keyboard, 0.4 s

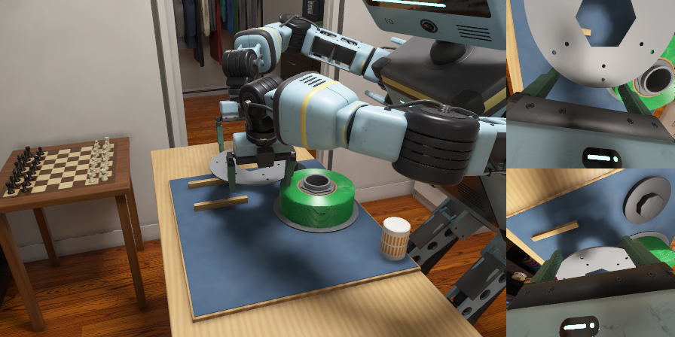R -29 431 940, 4 97 -22, 98 1 18, 110. L 6 432 757, -4 98 19, 98 1 19, 110. Base. Camera 543, -1 46 89, 100 2 0

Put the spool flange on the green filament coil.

R> d87 f1 s21 e5 L> d71 f2 s25 e5
